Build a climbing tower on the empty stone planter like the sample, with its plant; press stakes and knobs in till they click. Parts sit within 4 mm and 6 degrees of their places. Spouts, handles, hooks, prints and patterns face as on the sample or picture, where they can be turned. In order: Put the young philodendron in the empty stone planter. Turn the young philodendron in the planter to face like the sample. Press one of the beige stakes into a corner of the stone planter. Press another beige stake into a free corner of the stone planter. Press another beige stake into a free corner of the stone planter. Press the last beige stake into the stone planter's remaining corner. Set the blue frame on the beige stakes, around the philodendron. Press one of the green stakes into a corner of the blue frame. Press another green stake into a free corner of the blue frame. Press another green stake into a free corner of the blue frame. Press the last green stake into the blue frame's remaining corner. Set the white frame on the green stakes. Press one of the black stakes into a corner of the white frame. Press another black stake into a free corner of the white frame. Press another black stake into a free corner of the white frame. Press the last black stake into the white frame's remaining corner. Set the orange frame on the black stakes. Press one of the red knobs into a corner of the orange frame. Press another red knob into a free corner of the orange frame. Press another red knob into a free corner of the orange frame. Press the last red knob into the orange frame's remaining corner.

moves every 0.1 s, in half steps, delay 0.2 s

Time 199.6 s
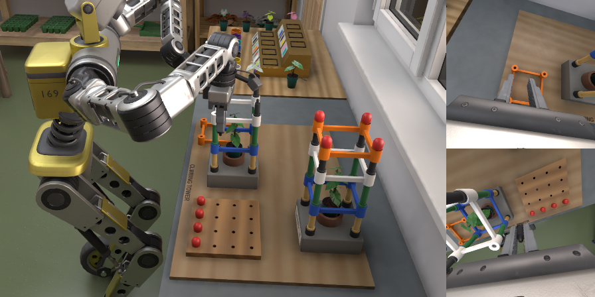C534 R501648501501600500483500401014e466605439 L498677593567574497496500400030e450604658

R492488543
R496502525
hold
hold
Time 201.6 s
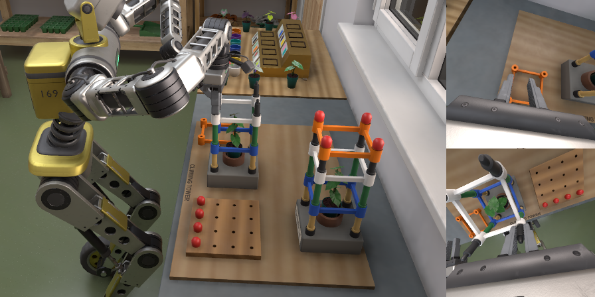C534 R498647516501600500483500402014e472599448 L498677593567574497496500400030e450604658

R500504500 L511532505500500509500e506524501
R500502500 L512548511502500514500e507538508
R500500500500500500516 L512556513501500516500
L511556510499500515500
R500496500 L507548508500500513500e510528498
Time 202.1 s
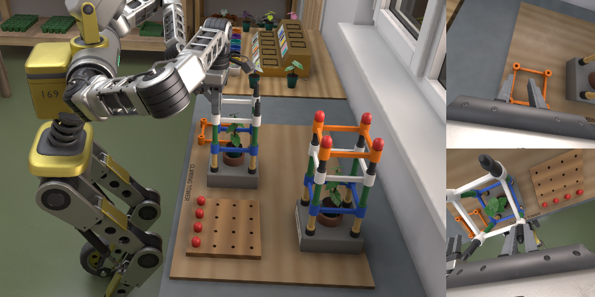C534 R498647516501600500483500402014e473599448 L500684594562578498496500400030e451609659

R498478499 L506538505502500510500e508528502
R496458498 L506528505501500507500e504526502
R490440493e484474501 L503516504
R480434486e478472495
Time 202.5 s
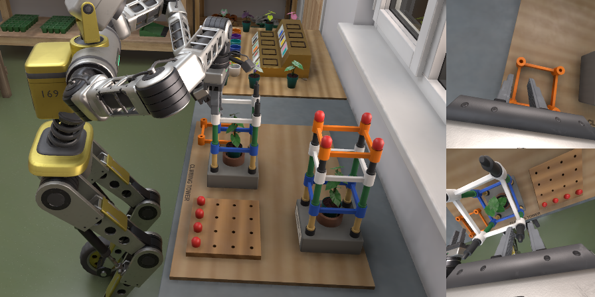C534 R498645515501600500483500402030e472599448 L502694596554584498496500400030e453615659

R469462473
R463502459
R468542448
R475570443499500502500
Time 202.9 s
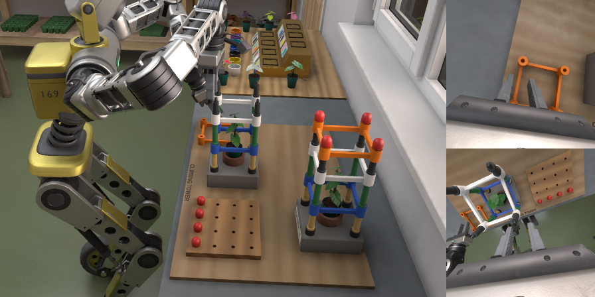C534 R494634512501600500483500402030e468595446 L502696597553585498496500400030e453617659

R487582437
R497584436
R503584437e454556454
R506582436e450548461
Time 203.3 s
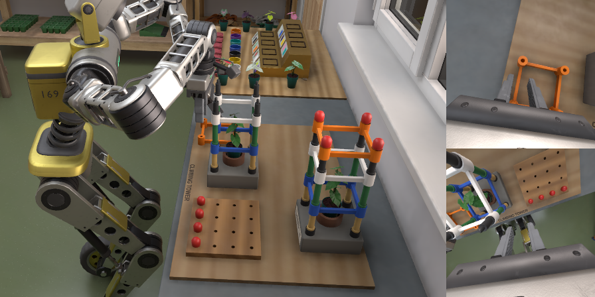C534 R488646500500600500483500402030e460605435 L502696597553585498496500400030e453617659

R502580438
R499574444
R498558456499500502500
R497538471
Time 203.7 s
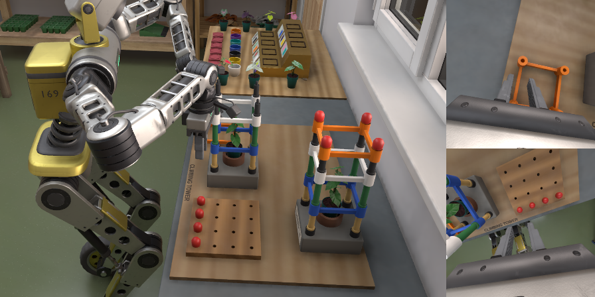C534 R489665486500600500483500402030e450617426 L502696597553585498496500400030e454617659

R498518486
hold
hold
L498514499
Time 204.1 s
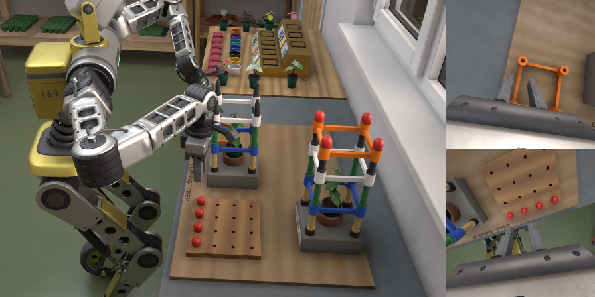C534 R488674479499600500483500401030e443623423 L502696597553585498496500400030e454617659

L496530500
L496538503
L496536503
L497532501
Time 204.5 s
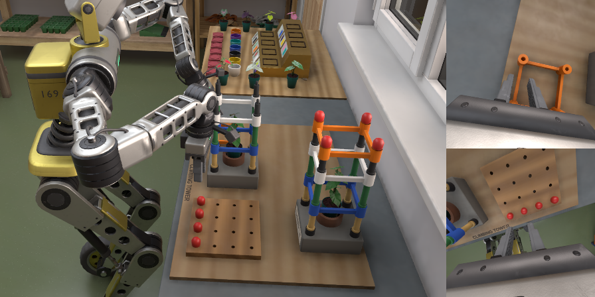C534 R488674479499600500483500402030e444623423 L502699597553585498496500400030e454619659

L500526500
L500514500
hold
hold
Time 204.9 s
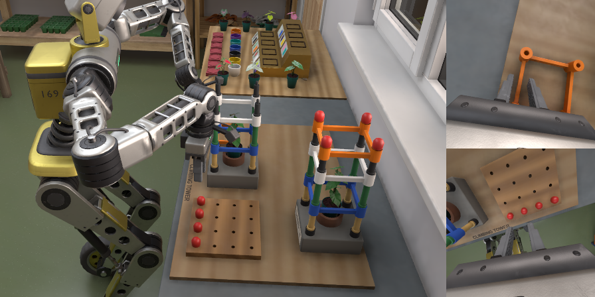C534 R488674479499600500483500402030e444623423 L501707597553585498496500400030e455624658

L500500500500500500470
hold
hold
hold
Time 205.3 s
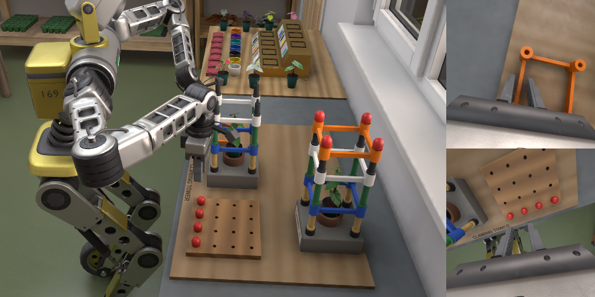C534 R488674479499600500483500402030e444623423 L501707597553585498496500400009e455624658

L500498500
L500480500
L500460500
L500446500
L500438500
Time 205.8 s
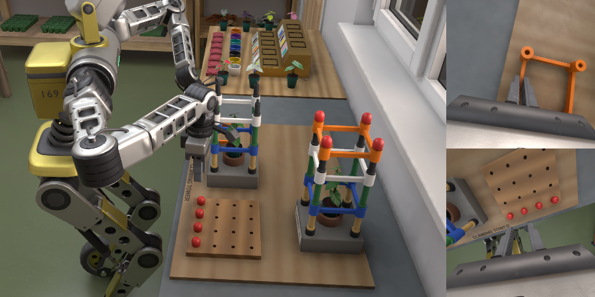C534 R488674479499600500483500402030e444623423 L501705597553585498496500400007e455623658

L502426496
L502416496e480446503
L501406494e477438502
L503398490
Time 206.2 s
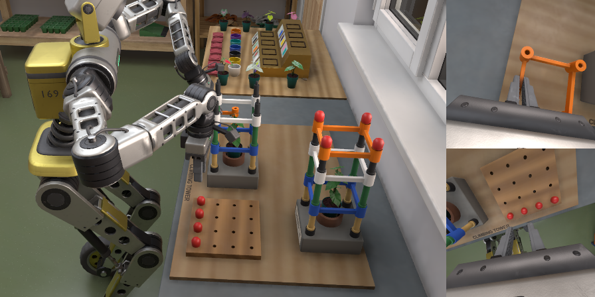C534 R488674479499600500483500402030e444623423 L501692597553585498496500400007e452615660

R500500500 L505394487
L505394485
L506396479
L507398472e491446478
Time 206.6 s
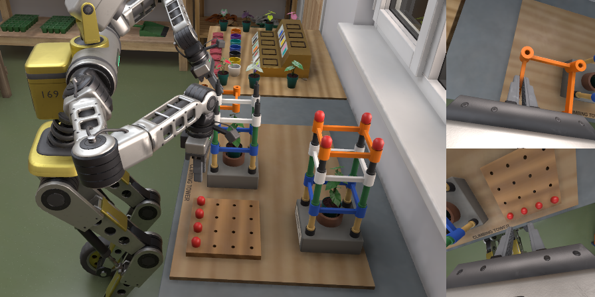C534 R488674479499600500483500402030e444623423 L502670595553585498496500400007e447603660

L509402464
L512406454
L514416442
L517428428
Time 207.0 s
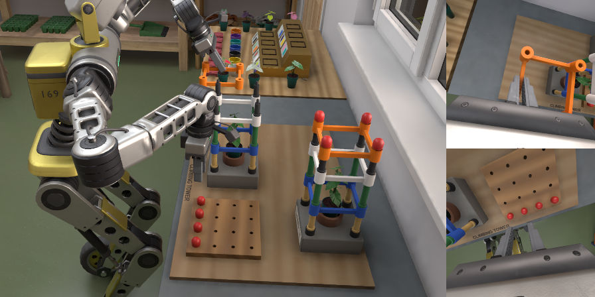C534 R488674479499600500483500402030e444623423 L503647589553585498496500400007e445591655

L520452412e535460421
L523474402e540468413
L525488398e540480408
L525496398e538490407
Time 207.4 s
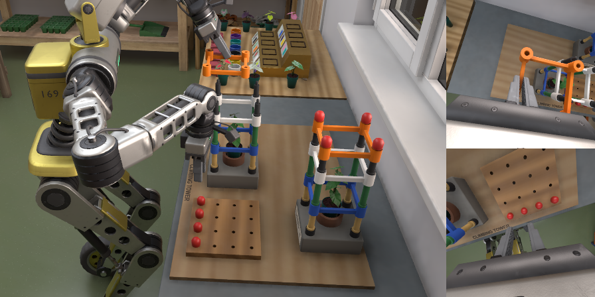C534 R488674479499600500483499402030e444623423 L507632573552585498496501400006e451582641

L520500407498502499500e532496415
L516504420e524502427
L514508442e518506446
L510512462e512506463
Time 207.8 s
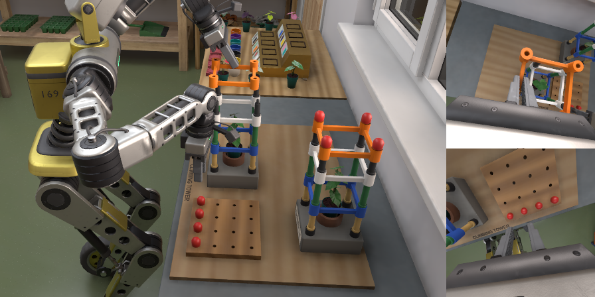C534 R488674479499600500483499402030e444623423 L512630552552585498496501400006e459579620

L505508482
hold
hold
hold
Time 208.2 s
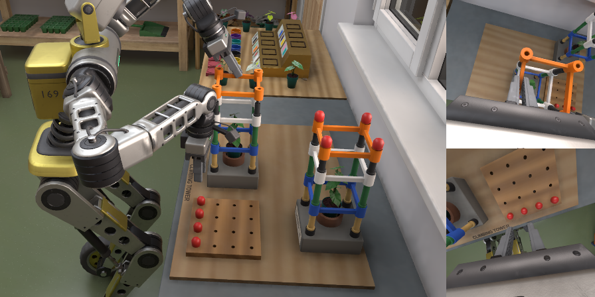C534 R488674479499600500483500402030e444623423 L514632542553585498495500400006e462580612

L497500501500498500500
L496502503
L496508503
L499514502
L500516500
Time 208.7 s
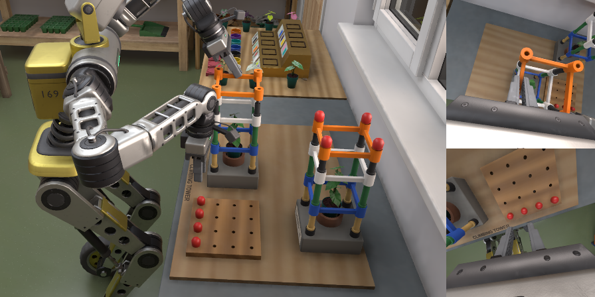C534 R488674479499600500483500402030e444623423 L513633543553585498496500400006e462580612

L500516500
hold
hold
hold
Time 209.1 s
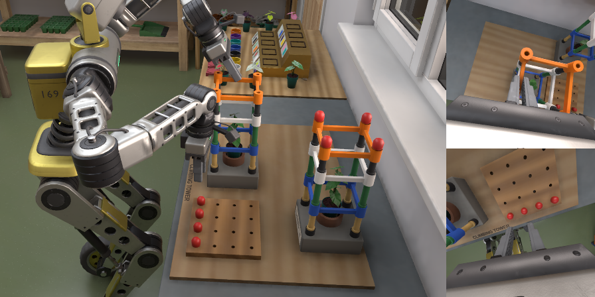C534 R488674479499600500483500402030e444623423 L513636543553585498496500400006e462581612

R501516507 L500500500500500500523
R502534514500500500507
R502554523
R500568531501500498500 L500496500
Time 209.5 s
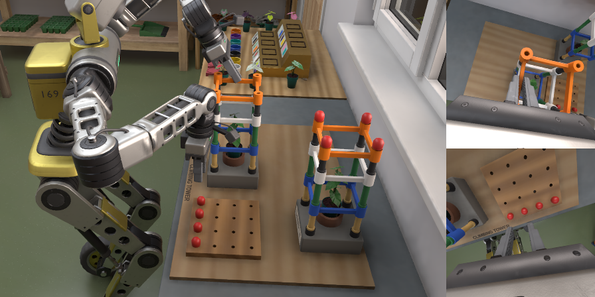C534 R488675479499600500483500402030e444623423 L513636543553585498496500400024e462581612

R501578534 L499480506
R503580530 L496464516
R501570521e534504517 L489468539
R501558512e522502509 L481486564
